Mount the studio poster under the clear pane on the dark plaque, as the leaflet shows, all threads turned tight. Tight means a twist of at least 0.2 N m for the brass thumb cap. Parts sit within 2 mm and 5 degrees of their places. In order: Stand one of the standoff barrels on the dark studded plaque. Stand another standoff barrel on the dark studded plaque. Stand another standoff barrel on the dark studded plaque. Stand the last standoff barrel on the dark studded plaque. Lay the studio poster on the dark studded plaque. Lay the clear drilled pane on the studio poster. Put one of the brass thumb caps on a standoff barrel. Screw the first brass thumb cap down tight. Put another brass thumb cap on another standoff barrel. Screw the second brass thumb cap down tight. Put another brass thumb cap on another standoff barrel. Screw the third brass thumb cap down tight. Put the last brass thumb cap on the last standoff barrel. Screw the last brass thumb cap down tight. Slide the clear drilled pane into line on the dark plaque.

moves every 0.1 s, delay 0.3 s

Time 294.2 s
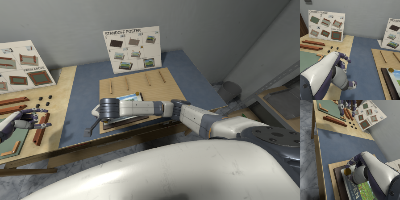C556 R439631304499600500413500550007t506531625i525560627m507544569r490542562l478541556e537612310 L379611298548577542566500425038t511491624i521412625m505464572r491466563l480465559e370528192 E485556

Rt508510497i498490497
Rt503498500i498501500
Rt501496500i499504500
Rt499496500i501504500
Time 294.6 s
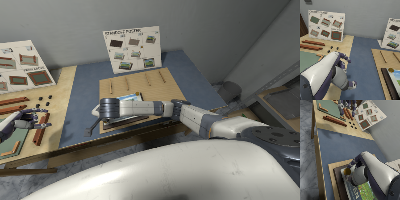C556 R440631305499600500413500550011t514528625i517563626m507544569r490542562l478541556e537612310 L379611298548577542566500425038t511491624i521412625m505464572r491466563l480465559e370528192 E485556

Rt494498500i506502500
Rt488502500i511498500
Rt485506500i514494500
Rt489507499i510493499
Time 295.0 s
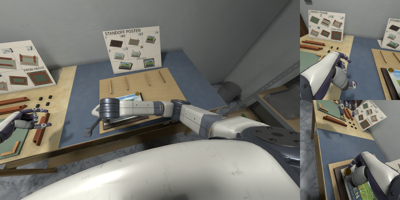C556 R440631305499600500413500550016t516524625i516567626m507544569r490542562l478541556e537612310 L379611298548577542566500425038t511491624i521412625m505464572r491466563l480465559e369528192 E485556

Rt497508500i504492499
Rt505510499i497490498
Rt508511499i494489497
Rt508506500i494492498
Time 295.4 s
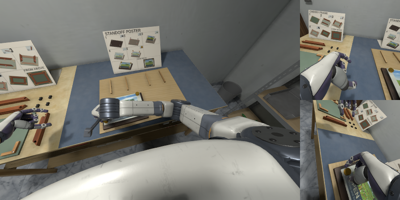C556 R440631305499600500413500550008t500530624i531561626m507544569r490542562l478541556e537612310 L379611298548577542566500425038t511491624i521412625m505464572r491466563l480465559e369528192 E485556

Rt508506500
Rt509505499i495493497
Rt509506498i494493497
Rt510506498i493493497
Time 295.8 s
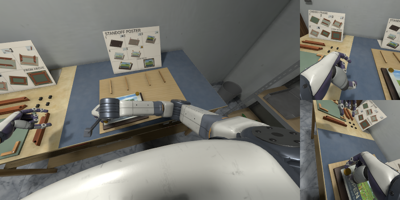C556 R439631305499600500413500550003t503533625i528558626m507544569r490542562l478541556e537612310 L379611298548577542566500425038t511491624i521412625m505464572r491466563l480465559e370528192 E485556

Rt511507498i493493497
Rt511508498i494492497
Rt510509497i495491497
Rt509510497
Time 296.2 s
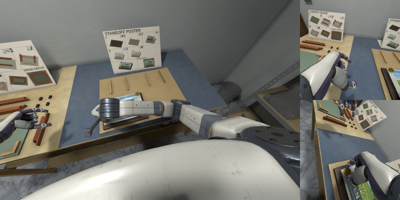C556 R439631304499600500413500549008t507530625i523561626m507544569r490542562l478541556e537612310 L379611298548577542566500425038t511491624i521412625m505464572r491466563l480465559e370528192 E485556

Rt504499500i497500500
Rt502497500i499503500
Rt500496500i499504500
Rt496497499i503503499
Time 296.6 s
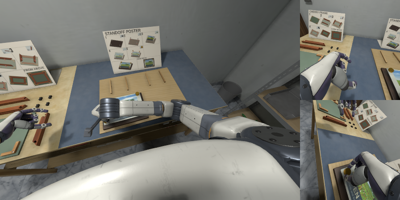C556 R440631305499600500413500550011t516528625i516563626m507544569r490542562l478541556e537612310 L379611298548577542566500425038t511491624i521412625m505464572r491466563l480465559e370528192 E485556

Rt490500500i509500500
Rt486504500i514496500
Rt486507500i513493500
Rt493508499i506492499
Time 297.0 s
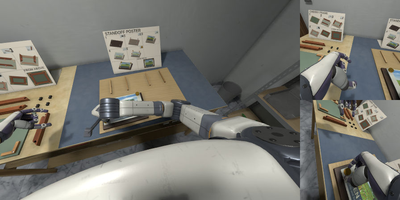C556 R440631305499600500413500550017t514524624i517567626m507544569r490542562l478541556e537612310 L379611298548577542566500425038t511491624i521412625m505464572r491466563l480465559e369528192 E485556

Rt501510499i499491498
Rt507511499i494489498
Rt510507500
hold
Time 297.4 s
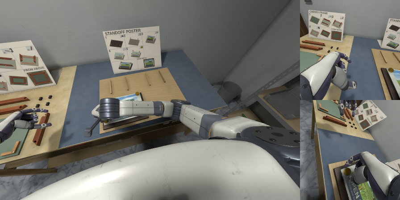C556 R440631305499600500413500550006t500531624i531560626m507544569r490542562l478541556e537612310 L379611298548577542566500425038t511491624i521412625m505464572r491466563l480465559e369528192 E485556

Rt509505499i495493497
Rt509505499i494493497
Rt510506498i493493496
Rt511507498i494493497
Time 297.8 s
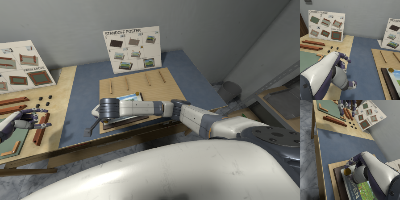C556 R439631305499600500413499550003t503533624i528558627m507544569r490542562l478541556e537612310 L379611298548577542566500425038t511491624i521412625m505464572r491466563l480465559e370528192 E485556

Rt511508498i494492497
Rt511509498i495491497
Ri495490497
Rt505500500i496500500
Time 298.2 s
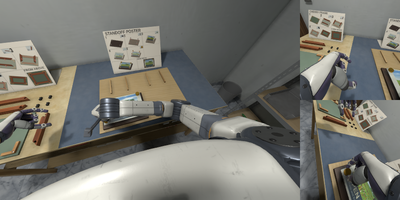C556 R440631305499600500413500550009t508529624i522562626m507544569r490542562l478541556e537612310 L379611298548577542566500425038t511491624i521412625m505464572r491466563l480465559e370528192 E485556

Rt503497500i498502500
Rt502495499i500504499
Rt499496499i502503499
Rt493499500i507501500
